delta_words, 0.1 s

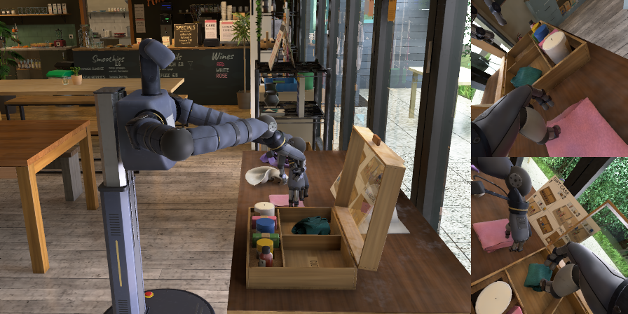R 175 538 1484, 1 100 0, 89 -1 45, 26, tips 15 26 124, 24 68 125, 6 67 125, -10 40 66, -22 40 60. L 207 701 1646, 0 100 7, 5 -7 100, 40, tips 15 -19 124, 24 -74 125, 6 -74 125, -10 -40 66, -21 -39 59. Base. Camera 743, 0 30 95, 100 2 0

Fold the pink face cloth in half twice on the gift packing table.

R right 0 close 1t500500500i500500500m500500500r500500500l500500500 L up 5 near 5 tipnear 1 open 1t500500500i500500500m500500501r500500499l500500500 B500500500
